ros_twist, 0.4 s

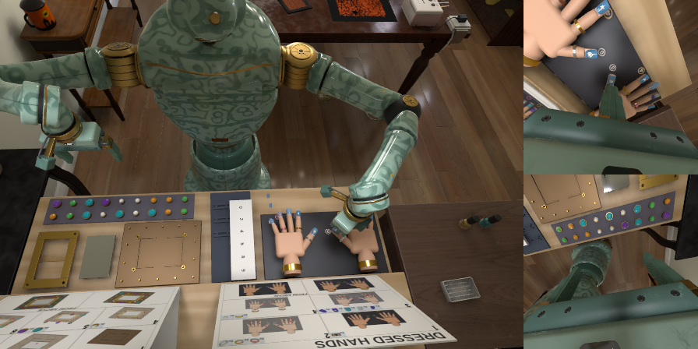R 370 -295 1024, -6 1 -100, 1 -100 -1, 110. L 527 350 889, 0 0 -100, -66 75 0, 0. Base. Camera 778 71 1682, -47 7 -88, 5 100 5

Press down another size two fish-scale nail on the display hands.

right_twist: {linear: {x: 0.000, y: 0.000, z: 0.000}, angular: {x: 0.00, y: 0.00, z: 0.00}}
right_gripper: {position: 0.110}
left_twist: {linear: {x: -0.021, y: -0.042, z: 0.002}, angular: {x: 0.00, y: 0.00, z: -0.22}}
left_gripper: {position: 0.000}
cmd_vel: {linear: {x: 0.000, y: 0.000}, angular: {z: 0.000}}
